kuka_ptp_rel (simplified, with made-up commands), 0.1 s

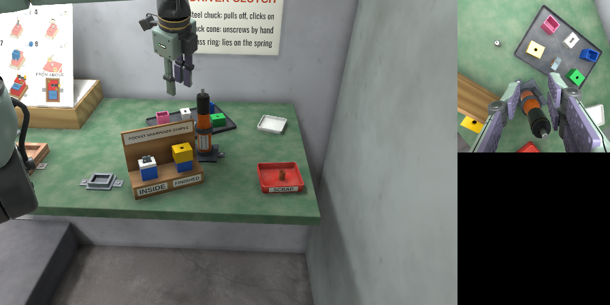R joints -68 110 80 112 -96 -92 41, 704 109 955, 19 20 -96, 98 3 20, 35. Torso joints 620. Base. Camera 131 -399 1290, 69 44 -58, 54 -84 1

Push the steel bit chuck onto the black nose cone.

PTP_REL {A1 -1.34, A2 -0.45, A3 -0.14, A4 1.97, A5 1.92, A6 0.81, A7 3.05}
